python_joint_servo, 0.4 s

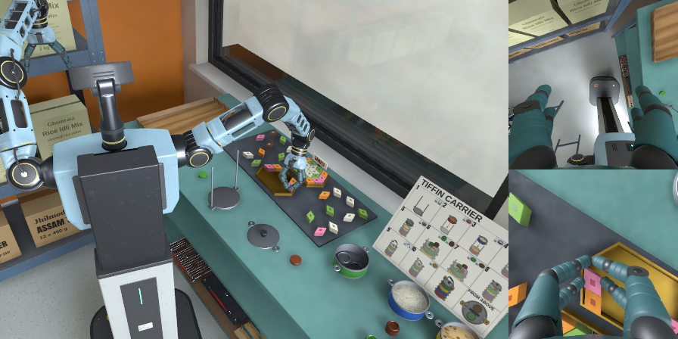R joints 7 126 -76 89 -34 62 79, 109 -622 45, -24 24 -94, 70 71 0, 0, tips 19 -9 128, 19 6 127, -19 18 131, -19 -20 131. L joints 143 9 -134 42 -33 111 -67, 511 164 439, 0 0 -100, 0 -100 0, 112, tips 19 66 131, 19 -66 131, -19 -66 131, -19 66 131. Torso joints 632. Base. Camera -946 9 1083, 71 -32 -62, -35 -93 8
right.servo_j([0.128, 2.204, -1.322, 1.556, -0.591, 1.085, 1.372])
right.gripper.move(0.000)
right.move_thumb(0.019, -0.009, 0.128)
right.move_index(0.019, 0.006, 0.127)
right.move_middle(-0.019, 0.018, 0.131)
right.move_ring(-0.019, -0.020, 0.131)
left.servo_j([2.498, 0.153, -2.346, 0.734, -0.583, 1.943, -1.174])
left.gripper.move(0.112)
left.move_thumb(0.019, 0.066, 0.131)
left.move_index(0.019, -0.066, 0.131)
left.move_middle(-0.019, -0.066, 0.131)
left.move_ring(-0.019, 0.066, 0.131)
torso.move(0.632)
base.move(0.000, 0.000, 0.000)

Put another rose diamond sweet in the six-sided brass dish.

right.servo_j([0.128, 2.203, -1.322, 1.557, -0.591, 1.083, 1.372])
right.gripper.move(0.031)
right.move_thumb(0.019, -0.024, 0.131)
right.move_index(0.019, 0.023, 0.131)
right.move_middle(-0.019, 0.026, 0.131)
right.move_ring(-0.019, -0.024, 0.131)
